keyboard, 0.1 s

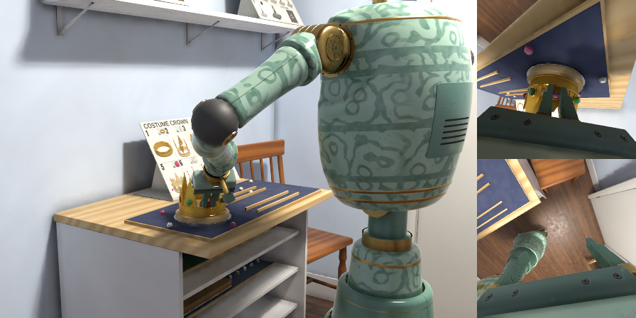R 485 68 1836, 0 100 0, 74 0 67, 110. L -83 357 1384, -18 76 63, -96 0 -27, 14. Base. Camera 438, 0 17 99, 100 0 0

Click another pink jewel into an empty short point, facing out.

L> d1 s2 x14
